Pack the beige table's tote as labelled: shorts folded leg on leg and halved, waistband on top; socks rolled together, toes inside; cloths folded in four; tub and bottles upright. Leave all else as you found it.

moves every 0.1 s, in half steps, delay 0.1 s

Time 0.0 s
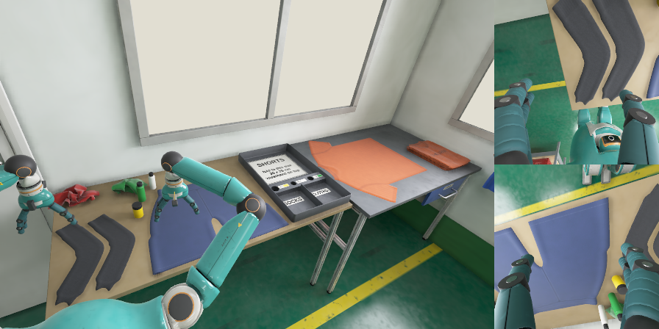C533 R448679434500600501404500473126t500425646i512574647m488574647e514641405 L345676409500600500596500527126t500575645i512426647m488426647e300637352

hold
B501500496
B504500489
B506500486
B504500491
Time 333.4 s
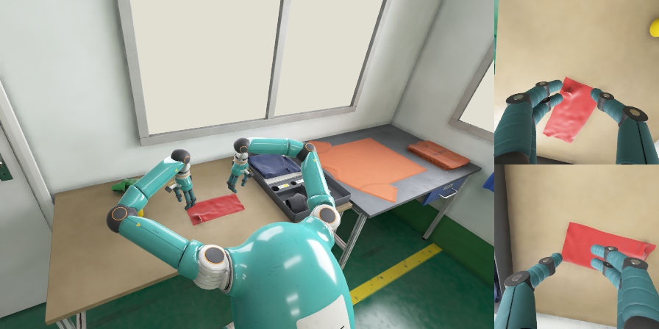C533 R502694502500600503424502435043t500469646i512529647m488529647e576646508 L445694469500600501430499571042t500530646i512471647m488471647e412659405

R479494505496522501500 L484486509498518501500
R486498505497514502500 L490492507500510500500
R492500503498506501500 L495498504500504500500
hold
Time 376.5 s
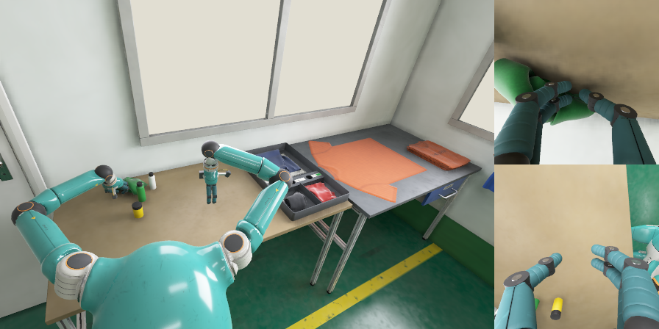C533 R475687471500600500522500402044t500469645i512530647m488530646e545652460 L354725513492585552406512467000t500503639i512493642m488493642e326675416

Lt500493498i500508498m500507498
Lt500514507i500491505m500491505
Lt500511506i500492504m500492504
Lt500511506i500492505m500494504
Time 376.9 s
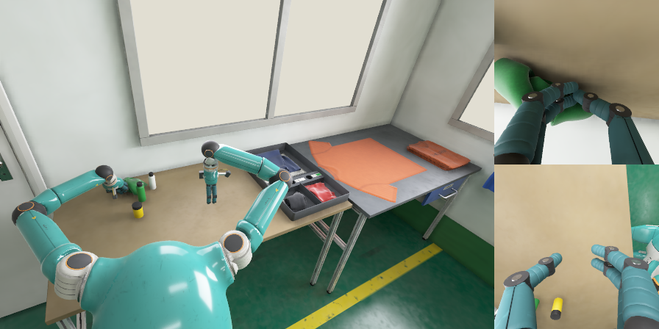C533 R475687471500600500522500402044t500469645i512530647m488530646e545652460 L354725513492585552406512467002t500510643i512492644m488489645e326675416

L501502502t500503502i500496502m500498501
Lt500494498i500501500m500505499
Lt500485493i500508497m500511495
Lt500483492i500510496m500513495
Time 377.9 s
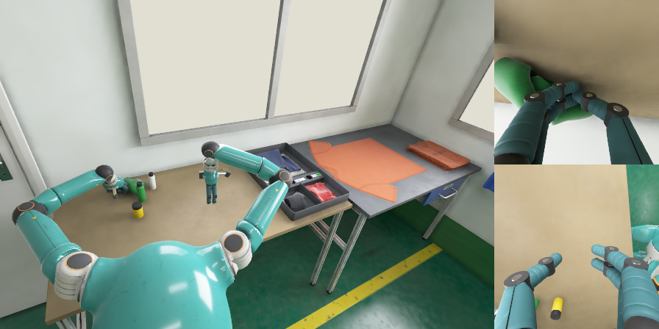C533 R475687471500600500522500402044t500469645i512530647m488530646e545652460 L355725514492585552406512467000t500502641i512496643m488496644e327675416

L500502500
Lt500504504i500498503m500499503
Lt500504505i500499503
Lm500500502
Lt500499502i500501502m500504501
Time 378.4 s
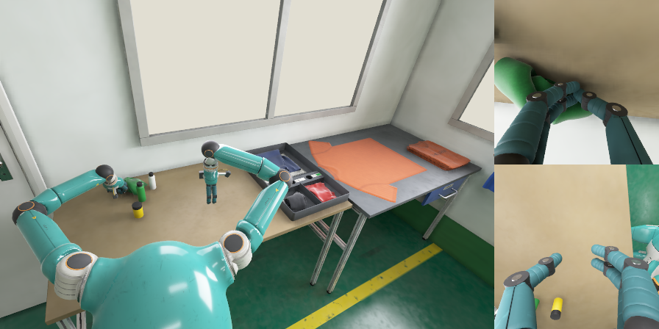C533 R475687471500600500522500402044t500469645i512530647m488530646e545652460 L355724513492585552406512467000t500504645i512497645m488495647e327675416

Lt500497501i500502502m500505500
Lt500497500i500502501
Lt500494497i500502499m500506497
Lt500484491i500510495m500514493
Lt500477486i500516491m500520489
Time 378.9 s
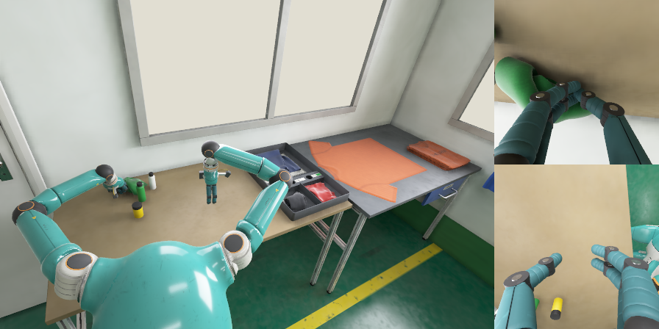C533 R475687471500600500522500402044t500469645i512530647m488530646e545652460 L355724513492585552406512467000t500503646i512497646m488497648e327674416

Lt500476485i500518491m500521489
Lm500520489
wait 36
L498504497498500501500t500481488i500515492m500517490
L500500493497502502500t500483490i500513494m500515492
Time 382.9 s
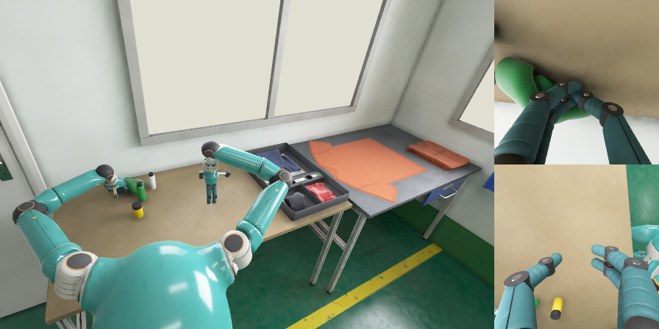C533 R475687471500600500522500402044t500469645i512530647m488530646e545652460 L355724514492585552406512467000t500500644i512498646m488499647e327674416

L502496489495502504500t500490494i500508496m500509495
L503490488492502503500t500499498i500502499m500502498
L503484490492502503500t500512501i500490501m500490500
L502484496492502503500t500506501i500496501m500495500
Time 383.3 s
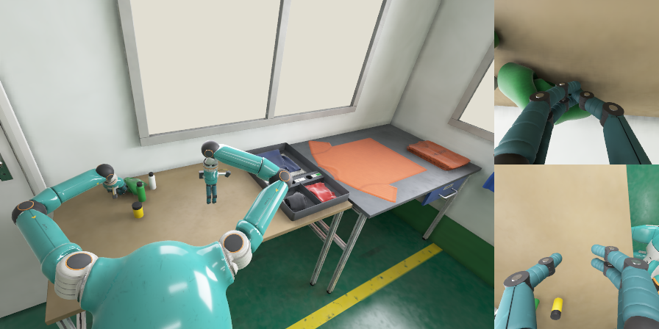C533 R475687471500600500522500402044t500469645i512530647m488530646e545652460 L355723511491587548406508468000t500503645i512497646m488498647e327673416

L499486498491502501500t500513501i500488501m500487500
L499486498493502500500t500505500i500496500m500495500
L500486500493502500500t500512500i500489500m500488500
L498486501492500499500t500503500i500497500m500497500
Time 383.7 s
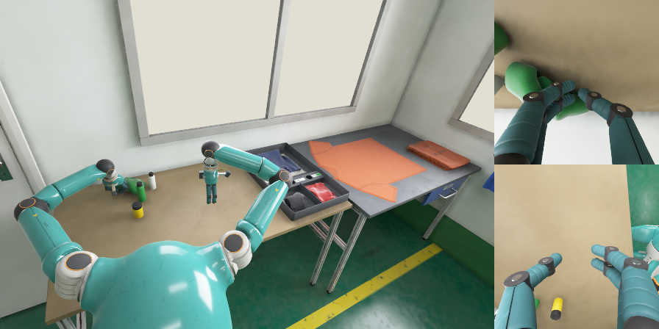C533 R475687471500600500522500402044t500469645i512530647m488530646e545652460 L355720510491590543405505469008t500513645i512489647m488488647e329671418

L497486500490500500500t500510500i500490500m500490500
L497486500490502500500t500503500i500496500m500496500
L498486501492500499500t500509500i500490500m500490500
L498486501492500499500t500503500i500496500m500497500
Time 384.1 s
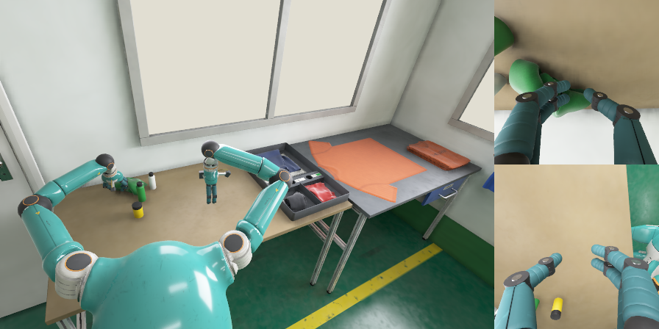C533 R475687471500600500522500402044t500469645i512530647m488530646e545652460 L355717510491593536405503469023t500521645i512481647m488480647e331670421

L498486501493502500500t500509500i500491500m500491500
L498486501493500500500t500503500i500496500m500497500
L498486501490500500500t500509500i500491500m500491500
L500486500490500500500t500503500i500497500m500497500
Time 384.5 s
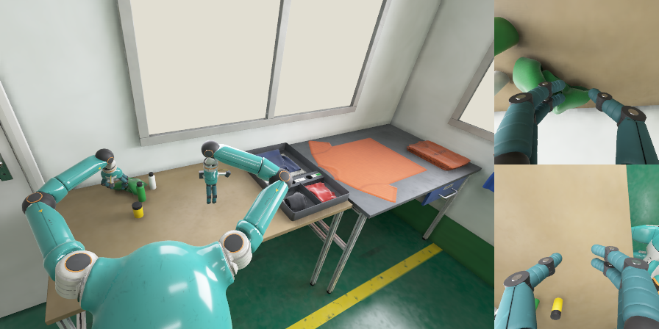C533 R475687471500600500522500402044t500469645i512530647m488530646e545652460 L354713510492595530405502469039t500529645i512472647m488473647e334668423

L498486501492500499500t500508500i500492500m500491500
L498488501493502500500t500503500i500497500m500497500
L498490501494502499500t500506500i500494500m500494500
L500494500496500501500i500496500m500496500
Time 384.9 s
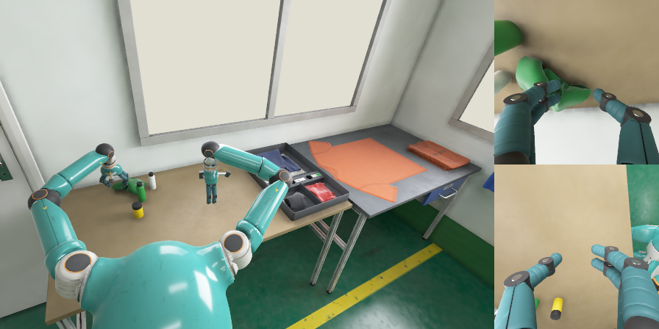C533 R475687471500600500522500402044t500469645i512530647m488530646e545652460 L354711510492597525405500470050t500534645i512467647m488467647e337667426

L501496502
hold
hold
hold
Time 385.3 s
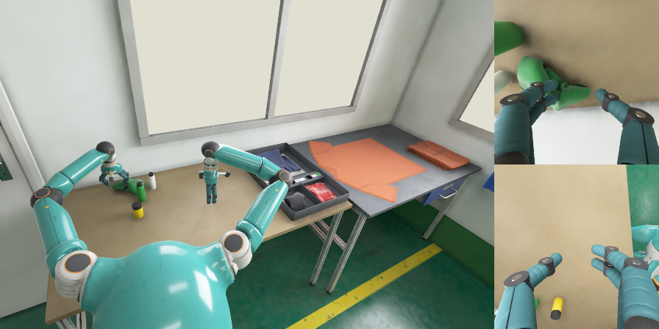C533 R475687471500600500522500402044t500469645i512530647m488530646e545652460 L354710511492597524405499470057t500538645i512464647m488463647e337666426

L495502506499498498500
L488502514t500499500i500501500m500501500
L482502526496496498500t500496499i500503499m500503499
L476504532494492499500t500498500i500502500m500503500
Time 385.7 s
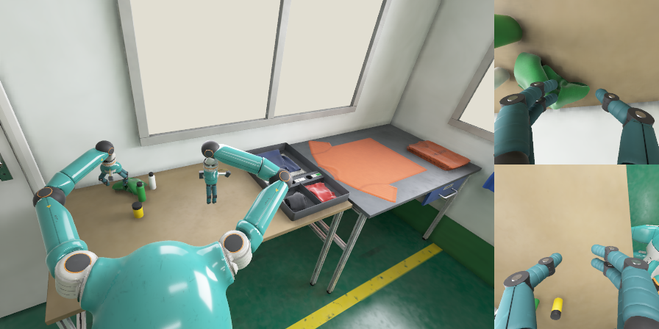C533 R475687471500600500522500402044t500469645i512530647m488530646e545652460 L351711515493598521405500467054t500536645i512465646m488465646e341667429

L478512534494492499500t500496500i500504500m500504500
L480518530496492498500t500500501i500500501m500500501
L485528521i500501500
L492538513t500501500i500499500m500499500
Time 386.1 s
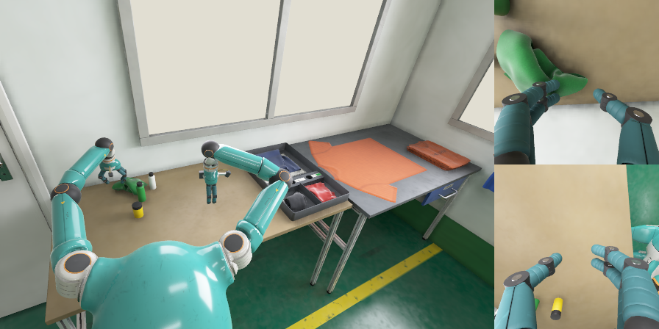C533 R475687471500600500522500402044t500469645i512530647m488530646e545652460 L348714520494598518407501463052t500535646i512466647m488466647e349669436

L496544508
L497542502
L500530500
L500518500
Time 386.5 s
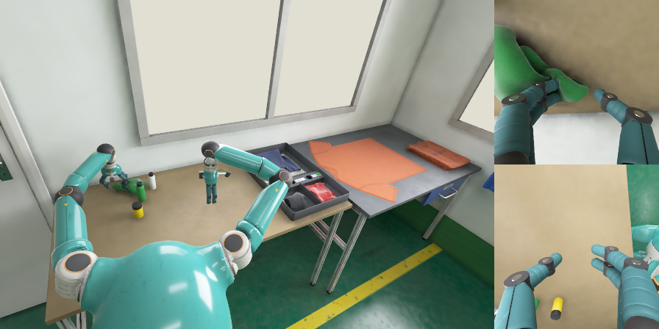C533 R475687471500600500522500402044t500469645i512530647m488530646e545652460 L347723521493598518407500463052t500535645i512466647m488466647e349673436

L500508500
hold
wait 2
L500502500
L500504500
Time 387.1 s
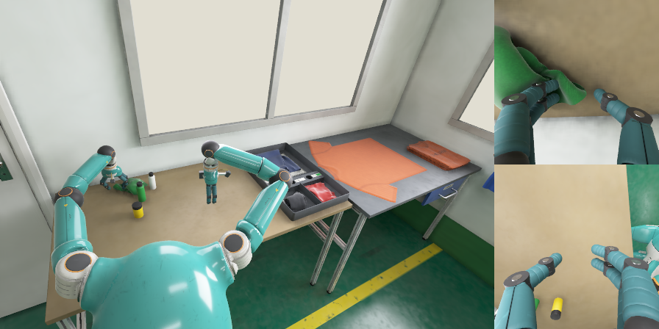C533 R475687471500600500522500402044t500469645i512530647m488530646e545652460 L347724521493598518407500463052t500535645i512466647m488466647e349673436

L498506501
L498506501
L500506500
hold
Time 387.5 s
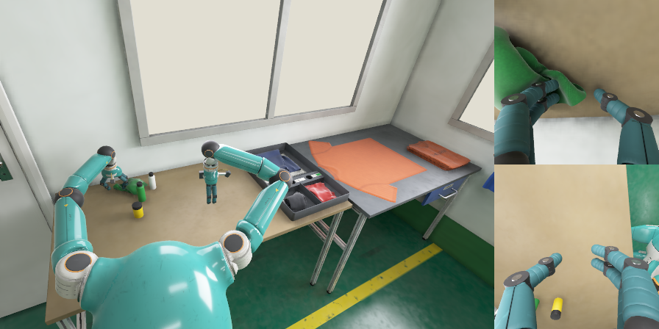C533 R475687471500600500522500402044t500469645i512530647m488530646e545652460 L347725521493598518407501463052t500535645i512466646m488466647e349674436

L498506501
hold
L500508500
Lt500495500i500503500m500504500
L501506502t500497500
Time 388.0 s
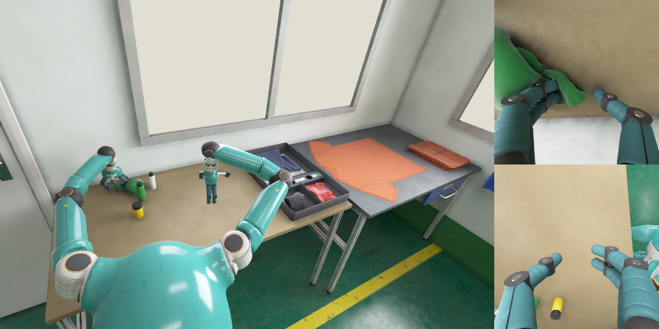C533 R475687471500600500522500402044t500469645i512530647m488530646e545652460 L347725521494598519407501463051t500534645i512467646m488466647e349674436

Lt500495500i500504501m500505500
L501506502t500496499i500503500m500503499
Lt500488497i500509499m500509498
Lt500495500i500504500m500505500
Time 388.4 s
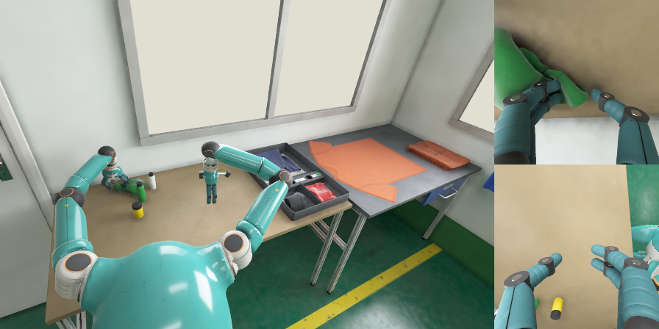C533 R475687471500600500522500402044t500469645i512530647m488530646e545652460 L348725521494598518407501463040t500528645i512470646m488472646e349674436

L501506502t500497501i500504501
Lt500498502i500503501m500503501
L501506502i500503501m500504500
L501508502t500495500i500503501m500505500
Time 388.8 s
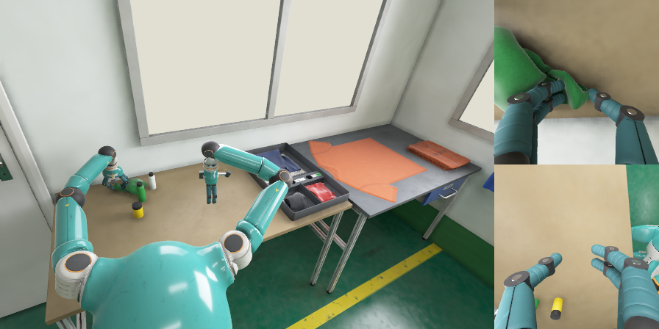C533 R475687471500600500522500402044t500469645i512530647m488530646e545652460 L348725522494598518407501463029t500523646i512476646m488477646e350674436

Li500503501m500505500
L500508500t500495500i500503501m500505500
L500508500i500504501m500505500
L500508500t500495500i500507501m500505500
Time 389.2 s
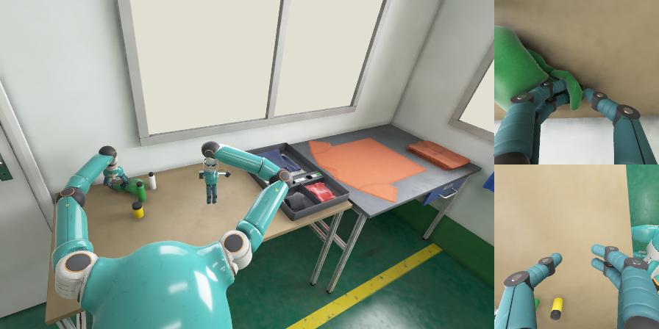C533 R475687471500600500522500402044t500469645i512530647m488530646e545652460 L349725522494598519407501463020t500518646i512479646m488482647e350674437

Lt500496500i500504501m500505500
L500508500t500494500i500507501m500505500
L501508502m500505500
Lt500494500m500505500
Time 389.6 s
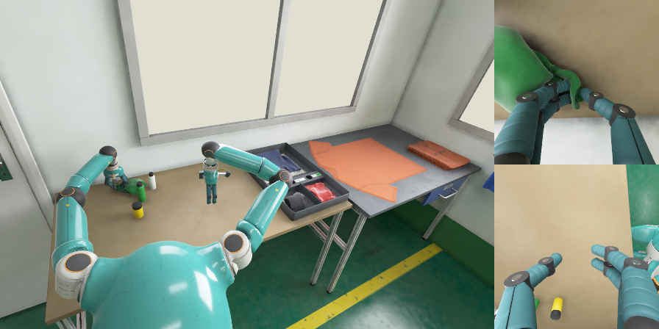C533 R475687471500600500522500402044t500469645i512530647m488530646e545652460 L349725522494598519407501463010t500513646i512485646m488487647e350674437

Lt500494500i500505500m500505500
L498508501t500494500m500506500
Lt500494499i500504500m500506499
Lt500493499i500504500m500506499
